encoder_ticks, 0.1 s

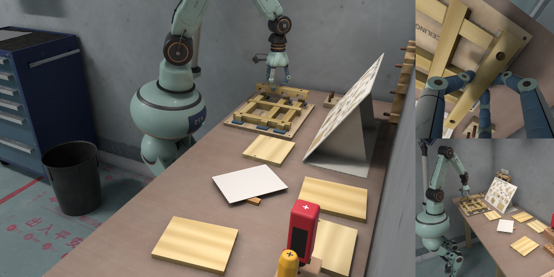R joints -32 13 123 -14 37 -47, 323 188 82, 3 -6 -100, 0 100 -6, 27, tips 0 -25 147, 16 11 145, -17 10 145. Torso joints 260. Base. Camera 774 -1178 620, -44 76 -48, 87 49 -2
1687,2200,3452,1887,2471,1510,27,0,-25,147,16,11,145,-17,10,145,260,0,0,2048

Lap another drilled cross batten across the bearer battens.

1687,2202,3456,1884,2464,1502,12,0,-6,138,12,-3,140,-14,-1,141,260,0,0,2048
